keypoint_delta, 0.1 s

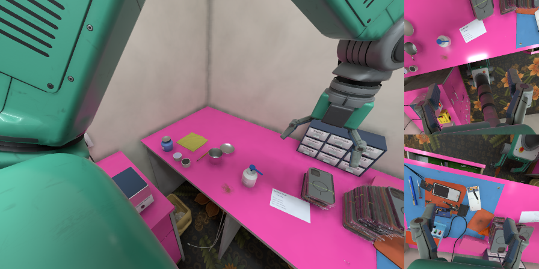R 622 314 -72, 0 100 0, -73 0 68, 116. L 263 233 253, 0 100 0, 73 0 -68, 116. Base. Head 43 36. Camera 606, 0 60 80, 100 0 0

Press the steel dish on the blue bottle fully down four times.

R500500500500500499500500499 L500500500500500500500500500 B500500500 E501500
